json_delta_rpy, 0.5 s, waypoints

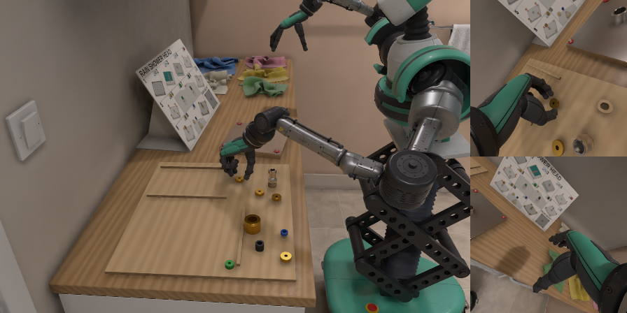R 400 -328 239, 0 0 -100, 100 0 0, 96, tips 15 -12 123, 21 106 124, 4 106 125, -13 107 122, -28 104 102. L 541 237 37, 0 -1 -100, -87 49 0, 30, tips 15 -24 124, 24 -69 125, 6 -69 125, -10 -40 67, -22 -39 60. Base. Camera 446 1185 625, 10 -87 -49, -100 -10 -3

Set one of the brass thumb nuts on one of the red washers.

{"right": {"position": {"x": 0.0, "y": 0.0, "z": 0.1}, "rotation": {"roll": -0.1, "pitch": -0.1, "yaw": 0.0}}, "left": {"position": {"x": -0.4, "y": 0.7, "z": -13.0}, "rotation": {"roll": 0.3, "pitch": 0.1, "yaw": 0.0}, "thumb": {"thumb_x": 0.2, "thumb_y": -0.1, "thumb_z": -0.2}, "index": {"index_x": 0.0, "index_y": 0.7, "index_z": 0.0}, "middle": {"middle_x": 0.0, "middle_y": -0.6, "middle_z": 0.0}, "ring": {"ring_x": 0.0, "ring_y": 0.0, "ring_z": 0.1}, "little": {"little_x": 0.5, "little_y": -0.1, "little_z": -0.7}}, "base": {"forward": -0.1, "left": 0.1, "turn_left": 0.0}}
